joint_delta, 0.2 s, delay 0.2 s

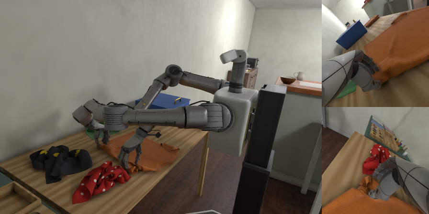R joints 112 0 -106 79 -92 23 -138, 424 319 819, 0 0 -100, 33 94 0, 43, tips 14 21 135, 25 81 136, 7 81 135, -12 81 131. L joints 75 49 -76 64 129 -70 -80, 710 237 806, 0 -3 -100, 16 99 -3, 29, tips 15 -29 134, 25 -73 136, 6 -74 136, -12 -75 131. Torso joints 627. Base. Camera -142 1065 1426, 47 -83 -31, -86 -51 7

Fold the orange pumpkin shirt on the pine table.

R485499510497479512505499t500500500 L496499499501498505498503t499502500i500499500m500500500r500500500 B500500500
